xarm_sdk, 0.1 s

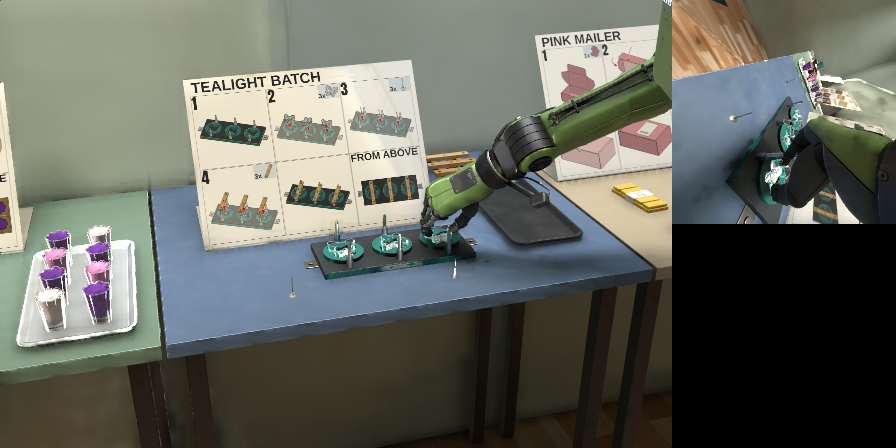R 338 -435 38, 20 -50 -85, 93 37 0, 15, tips 15 26 124, 16 69 125, 7 43 71, -10 40 63. Base. Camera 340 800 648, 13 -89 -44, -99 -13 -3
arm.set_servo_cartesian([338.2, -435.3, 38.1, -179.7, 32.3, 112.1])
arm.set_gripper_position(137)
arm.move_thumb(15.0, 25.6, 123.8)
arm.move_index(15.6, 69.0, 124.5)
arm.move_middle(6.5, 43.1, 71.0)
arm.move_ring(-9.7, 40.3, 63.0)
base.move(0.0, 0.0, 0.0)

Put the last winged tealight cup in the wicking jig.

arm.set_servo_cartesian([338.2, -435.4, 50.9, -179.3, 31.9, 112.8])
arm.set_gripper_position(223)
arm.move_thumb(15.0, 19.0, 124.3)
arm.move_index(14.5, 74.7, 125.7)
arm.move_middle(6.6, 43.1, 73.0)
arm.move_ring(-9.7, 40.3, 65.9)
